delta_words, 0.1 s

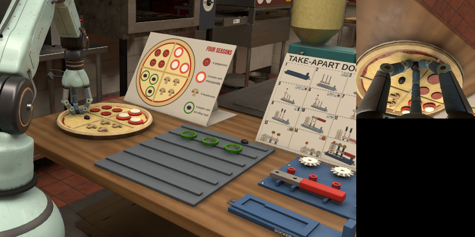R -340 469 1409, -1 100 1, 63 0 78, 16, tips 0 -15 147, 13 8 146, -14 10 147. Base. Camera 500, 1 33 94, 100 -3 0

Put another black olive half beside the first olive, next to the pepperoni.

R down 1 open 13t500490500i508504500m492503500 B500500500
